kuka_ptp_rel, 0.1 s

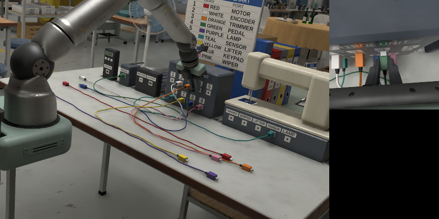R joints 9 47 4 80 0 24 -6, 761 -61 918, 49 0 -87, 0 -100 0, 15. Torso joints 514. Base. Camera -615 -978 1364, 75 58 -32, 64 -76 14

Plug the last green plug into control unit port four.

PTP_REL {A1 -0.16, A2 0.74, A3 -0.08, A4 -1.36, A5 -0.02, A6 0.66, A7 0.09}
GRIP(0.0)
